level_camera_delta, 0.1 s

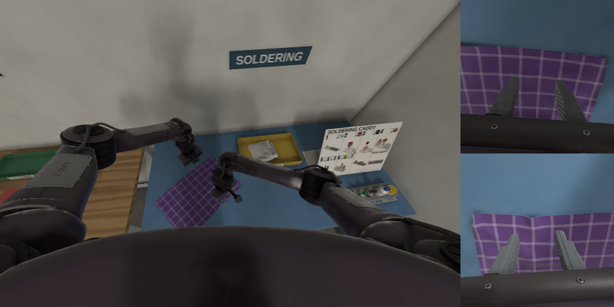R -29 744 233, 0 100 0, -65 0 -76, 46. L -198 745 403, 0 100 -1, 73 1 69, 46. Base. Head 0 57. Camera 844, 0 84 54, 100 0 0

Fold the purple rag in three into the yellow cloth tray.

R498506500501510499500 L499505502501499500500 B500500500
